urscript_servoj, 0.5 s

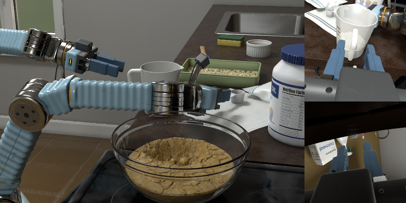R joints 12 8 -32 68 65 65 97, 561 -510 967, 92 32 -23, -33 94 0, 29. L joints -67 29 8 75 -67 34 59, 364 -334 1023, 67 -72 -21, -73 -68 -1, 35. Torso joints 236. Camera -200 -1412 1380, 50 80 -35, 85 -53 -1
servoj([0.2175, 0.1481, -0.5567, 1.1787, 1.1356, 1.1352, 1.6980]) # right
rq_move(178) # right
servoj([-1.1749, 0.5018, 0.1393, 1.3143, -1.1671, 0.5853, 1.0344]) # left
rq_move(160) # left
set_torso([0.236])

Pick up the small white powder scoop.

servoj([0.2042, 0.2008, -0.5327, 1.1874, 1.1729, 1.0745, 1.6631]) # right
rq_move(186) # right
servoj([-1.1562, 0.6158, 0.1241, 1.2017, -1.1777, 0.5545, 1.0269]) # left
rq_move(168) # left
